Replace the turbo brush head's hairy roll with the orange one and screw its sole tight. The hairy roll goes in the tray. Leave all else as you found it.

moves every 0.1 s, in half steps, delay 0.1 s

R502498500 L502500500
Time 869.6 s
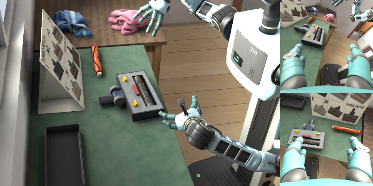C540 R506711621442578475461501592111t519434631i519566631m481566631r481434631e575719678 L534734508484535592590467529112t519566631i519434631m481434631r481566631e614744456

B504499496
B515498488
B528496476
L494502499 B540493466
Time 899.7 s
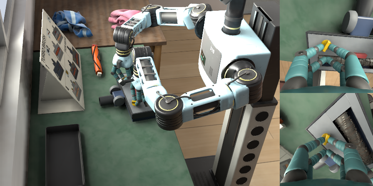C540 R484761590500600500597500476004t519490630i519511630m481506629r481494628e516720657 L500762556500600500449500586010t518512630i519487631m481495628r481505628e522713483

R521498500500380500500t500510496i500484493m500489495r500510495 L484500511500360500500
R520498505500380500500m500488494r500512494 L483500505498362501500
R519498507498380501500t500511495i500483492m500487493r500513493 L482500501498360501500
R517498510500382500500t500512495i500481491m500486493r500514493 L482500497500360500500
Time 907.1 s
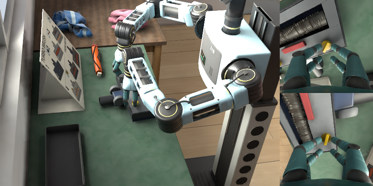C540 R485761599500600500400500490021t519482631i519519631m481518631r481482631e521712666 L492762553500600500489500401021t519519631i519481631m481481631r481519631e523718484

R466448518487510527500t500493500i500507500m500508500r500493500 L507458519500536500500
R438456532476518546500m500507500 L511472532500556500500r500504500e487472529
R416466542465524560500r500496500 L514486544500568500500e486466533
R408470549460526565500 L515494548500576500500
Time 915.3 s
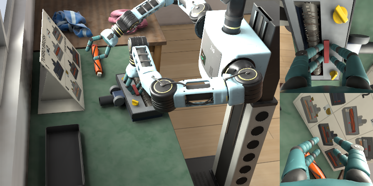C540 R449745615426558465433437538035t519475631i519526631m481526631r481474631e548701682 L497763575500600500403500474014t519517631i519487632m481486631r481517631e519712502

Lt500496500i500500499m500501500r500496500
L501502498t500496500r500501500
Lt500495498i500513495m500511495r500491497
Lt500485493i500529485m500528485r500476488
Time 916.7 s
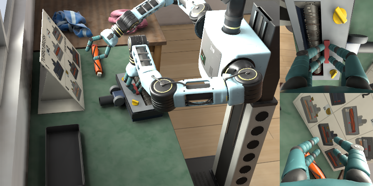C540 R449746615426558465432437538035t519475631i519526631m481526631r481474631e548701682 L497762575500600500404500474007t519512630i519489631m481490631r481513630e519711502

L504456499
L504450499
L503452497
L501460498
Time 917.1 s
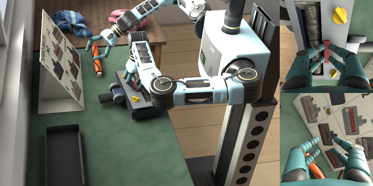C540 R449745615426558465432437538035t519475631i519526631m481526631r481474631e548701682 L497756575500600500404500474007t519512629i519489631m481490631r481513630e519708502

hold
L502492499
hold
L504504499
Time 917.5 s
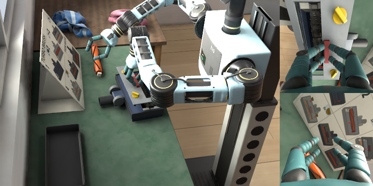C540 R449746615426558465432437538035t519475631i519526631m481526631r481474631e548701682 L497752575500600500404500474007t519512629i519489631m481490631r481513630e518706502

hold
hold
hold
R505498496502500499500 L500498494
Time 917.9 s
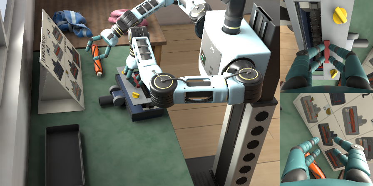C540 R449746615426558465432437538035t519475631i519526631m481526631r481474631e548701682 L497753575500600500404500474007t519512629i519489631m481490631r481513630e518707502

R524498483510496491500 L491498476
R547496466520492482500 L480500450
R577494443533484468500 L464502417
R602494428542478459500 L454506388502502499500
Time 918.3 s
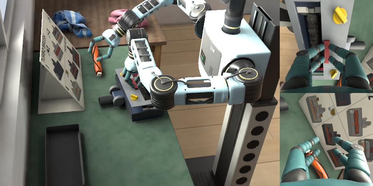C540 R455746611433567468426440530035t519475631i519526631m481526631r481474631e546702682 L494753569500600500404500474007t519512629i519489631m481490631r481513630e519707496

R619494414548472449500 L445506370
R626494410549468445500 L442508360
R628494410548464441500 L440508359499500498500
R629496412545464439500 L440508359
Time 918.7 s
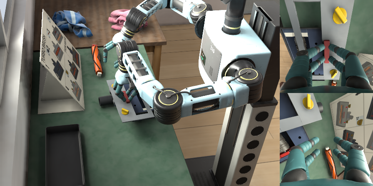C540 R476746597461590480408460502035t519475631i519526631m481526631r481474631e532707675 L484754546500600501403501475007t519512629i519489631m481490631r481513630e522708479

R629502412541464441500e380524397 L440506359
R625514413536466444500e392520391 L440508361
R611532423527472457500 L447518372500500500500
R593550439517482470500 L455532390
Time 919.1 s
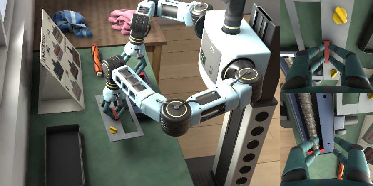C540 R497748583493600496403492478035t519475631i519526631m481526631r481474631e515711658 L474756523501600501403502475007t519512629i519489631m481490631r481513630e527707468

R567552458508490483500 L471554425
R543544475 L485572461
R523526487 L496572487
L499562498
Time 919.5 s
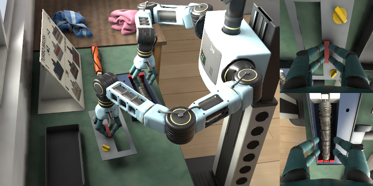C540 R506756578500600500404500473035t519475631i519526631m481526631r481474631e511715652 L470767513502600501403502475007t519512629i519489631m481490631r481513630e529711465

R506504498500500500500 L502546499
L502534501
R502500499
L502508501
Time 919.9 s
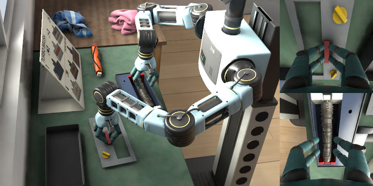C540 R506756577500600500404500473035t519475631i519526631m481526631r481474631e511715652 L470774513502600501403502475007t519512629i519489631m481490631r481513630e529714465

hold
hold
L502498499
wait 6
R501518502 Lt500486494i500524487m500524487r500477488
R499536504 Lt500499499i500502499m500502499r500498499
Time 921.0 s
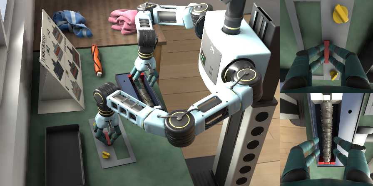C540 R506756577500600500404500473035t519475631i519526631m481526631r481474631e511715652 L469774513501600501403502475007t519512629i519489631m481490631r481513630e529714465

R499548504 Lt500502500i500498500m500498500r500502500
R501548504 Lt500504500i500496500m500496500r500504500
R502540501 Lt500504500i500496500m500496500r500504500
R502534501
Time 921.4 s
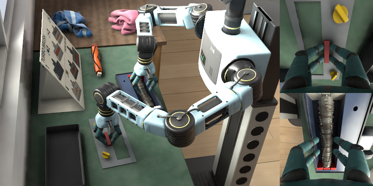C540 R505764578500600500404500473035t519475631i519526631m481526631r481474631e513718653 L469774513501600501403502475014t519516630i519486631m481486631r481516630e529714465

R502526499 Lt500501500i500495500m500495500
R502522499t500504500i500495500m500495500r500505500 L502496499t500501501
Rt500507498i500488497m500489497r500511497 L502474499t500501501r500501501
Rt500518494i500472489m500473490r500527490 L502444501501500502500t500505501i500495500m500495500r500504501
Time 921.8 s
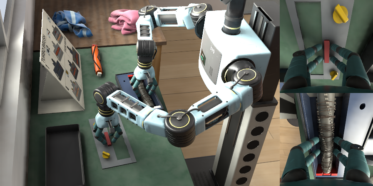C540 R505769578500600500404500474033t519476631i519525631m481525631r481476631e514720654 L470773513501600501403501475021t519518630i519481631m481481631r481518630e529714465

R502506499t500527488i500459478m500460479r500539479 L504414505502500516500r500504501
Rt500528487i500458476m500458476r500541477 L505396511507500531500r500504500
L507392517509500556500
R502502499m500459477 L508396523514500571500
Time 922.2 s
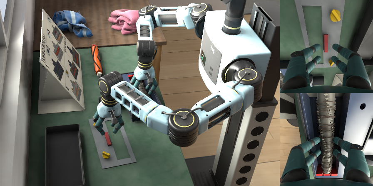C540 R506769578500600500404500473030t519477630i519524631m481524630r481477630e514720654 L470758515485599504404486474029t519523631i519477631m481477631r481522631e532709459

R502492499 L510400526517500582500
R502478499 L511402530518500584500
R502466499 L511406530517500582500
R502456501 L510414528515500577500
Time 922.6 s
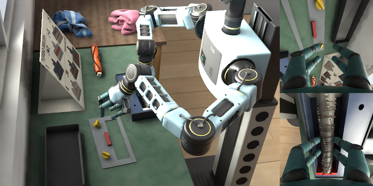C540 R505767578500600500404500473030t519478630i519524631m481524630r481477630e514720654 L469743519446583510418450472030t519523631i519477631m481477631r481523631e540707450

R502448501 L509432524513500561500
R500442500 L507452517510500543500
R500446500 L505474509507500525500
R500456500
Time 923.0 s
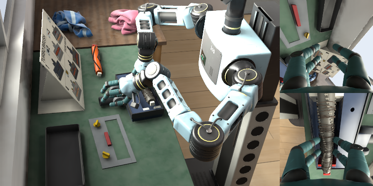C540 R505757578500600500404500474030t519478630i519524631m481524630r481477630e512716653 L470731522421559515440427467030t519523631i519477631m481477631r481523631e546709445

R502472499
hold
hold
hold
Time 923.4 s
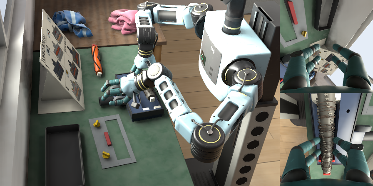C540 R505754578500600500404500473030t519478630i519524631m481524630r481477630e511714652 L470730523419557516441426467030t519523631i519477631m481477631r481523631e546709445

hold
hold
L502498501
R502500501
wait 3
R502474499e494476500
R500452500e489456499
R500440500e489448497
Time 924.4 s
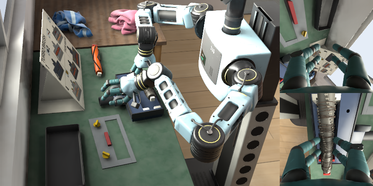C540 R505751578500600500404500473030t519478630i519524631m481524630r481477630e511711653 L470730523420557516441426467030t519523631i519477631m481477631r481523631e546709445

R502448501e492450502
R502466501e496464501
hold
hold
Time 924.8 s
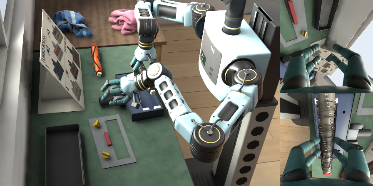C540 R505744578500600500404500473030t519478630i519524631m481524630r481477630e510705653 L470730523420557516441426467030t519523631i519477631m481477631r481523631e546709445

R502498499
hold
hold
B501502504
B503509516
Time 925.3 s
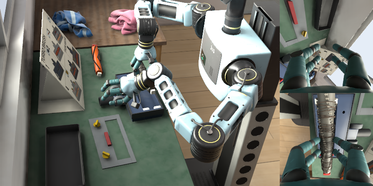C540 R505744578500600500404500473030t519478630i519524631m481524630r481477630e509704652 L470730522419557515441426466030t519523631i519477631m481477631r481523631e547709445

B506518533
B509527549
B511534560
B512538566
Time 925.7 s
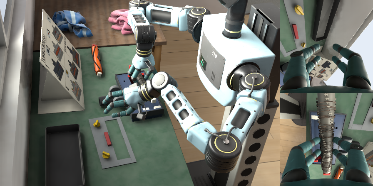C540 R503744559500600500407500463030t519478630i519524631m481524630r481477630e501705637 L474730500418557506445426460030t519523631i519477631m481477631r481523631e556709434

B512538567
B511535563
B509530554
B507523540
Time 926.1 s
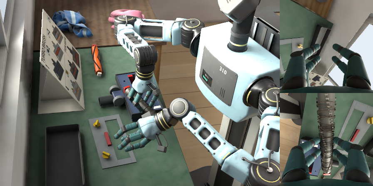C540 R504744522500600500417500444030t519478630i519524631m481524630r481477630e484704594 L488731458419557490455427449030t519523631i519477631m481477631r481523631e584709409

B504513523
hold
hold
Rt500526489i500458476
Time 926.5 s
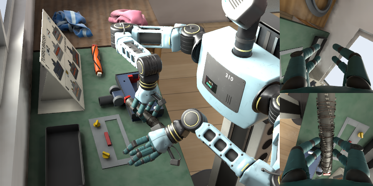C540 R505744515500600500419500441030t519478630i519524631m481524630r481477630e482704586 L492730450419557486457426448030t519523631i519477631m481477631r481523631e590709405

hold
L503500494500500500500
hold
hold
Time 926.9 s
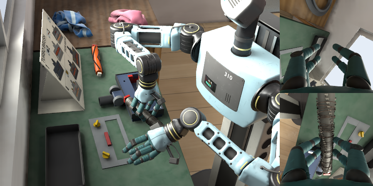C540 R505744515500600500419500441030t519478630i519524631m481524630r481477630e482705586 L491730451419557486457426448030t519523631i519477631m481477631r481523631e590709405

hold
R480502494500504502500
R457506484500508504500
R424510471499514508500
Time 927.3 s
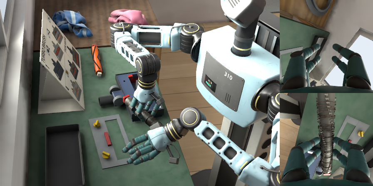C540 R503744515500600500419500442030t519478630i519524631m481524630r481477630e482705586 L491730451419557486457426448030t519523631i519477631m481477631r481523631e590709405

R399514461497520512500
R381516456497522514500
R372518453495524516500
R368518452495524516500
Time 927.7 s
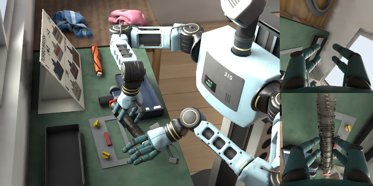C540 R486747508495600500413495451030t519478630i519524631m481524630r481477630e482705584 L491730451419557486457426448030t519523631i519477631m481477631r481523631e590709405

R368518452494526518500
R368518452492526517500
R368516452492524517500
R368516452492524517500
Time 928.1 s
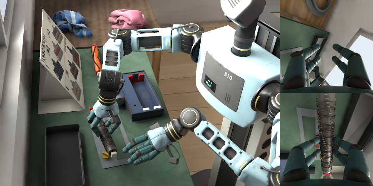C540 R460751498486599498407486467030t519478630i519524631m481524630r481477630e481706574 L491730451419557486457426448030t519523631i519477631m481477631r481523631e590709405

R369516455492524517500
R381514458493522515500
R399512463493518513500
R424508473493514511500
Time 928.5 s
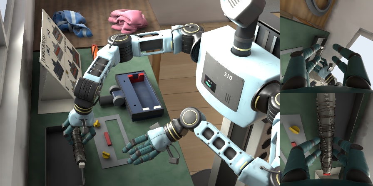C540 R440754490479598497404479479030t519478630i519524631m481524630r481477630e482705562 L491730451419557486457426448030t519523631i519477631m481477631r481523631e590709405

R447504481495510510500
R471500489
R488498497497502506500
R498498500
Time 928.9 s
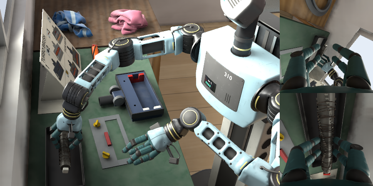C540 R432755488475597496404475484030t519478630i519524631m481524630r481477630e483705557 L491730451419557486457426448030t519523631i519477631m481477631r481523631e590709405

hold
hold
R500516500
R498534498
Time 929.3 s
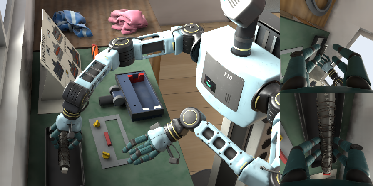C540 R432755488474597496405474484030t519478630i519524631m481524630r481477630e483705558 L491730451419557486457426448030t519523631i519477631m481477631r481523631e590709405

R496552496
R495558494
R496552496
R500544498
